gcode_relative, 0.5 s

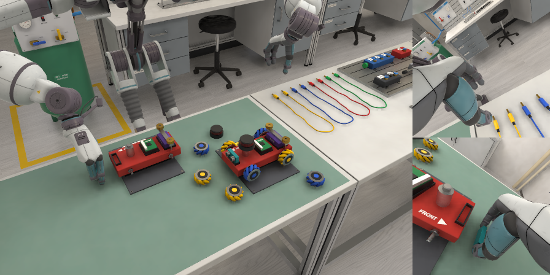R 564 -396 25, 1 1 -100, 100 -3 1, 28, tips 21 23 154, 22 89 155, 9 54 93. L 441 432 133, 0 0 -100, 100 0 0, 70, tips 21 -12 153, 34 -103 155, 9 -103 155. Base. Camera 1369 -455 780, -67 38 -64, 50 86 -1

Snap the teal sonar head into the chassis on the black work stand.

T1 G91 G1 X0.0 Y0.0 Z0.0 A0.0 B0.0 C0.0 S9.5
T1 M100 (thumb) 2.3 31.5 -9.3
T1 M100 (index) 5.1 -29.6 -11.3
T1 M100 (middle) 0.1 -0.7 -6.7
T2 G91 G1 X0.0 Y0.0 Z0.0 A0.0 B0.0 C0.0 S70.0
